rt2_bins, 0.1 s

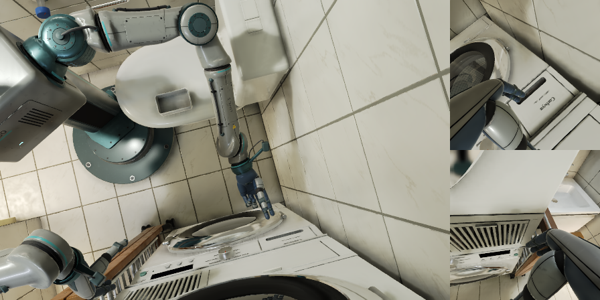R 509 -50 579, 16 40 -90, 43 -85 -30, 93, tips 15 -10 122, 21 103 119, 4 105 123, -13 105 119, -28 101 98. L 684 285 365, 86 -33 38, -39 3 92, 93, tips 15 10 122, 24 -103 119, 6 -105 123, -9 -31 79, -19 -32 71. Camera 515 274 1306, -5 4 -100, 67 74 0

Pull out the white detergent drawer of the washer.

0 128 128 128 128 128 128 0 128 128 128 128 128 128 128 128 128 128 128 128 128 128 128 127 129 123 125 129 132 0 128 128 128 128 128 128 128 128 128 128 128 128 128 128 128
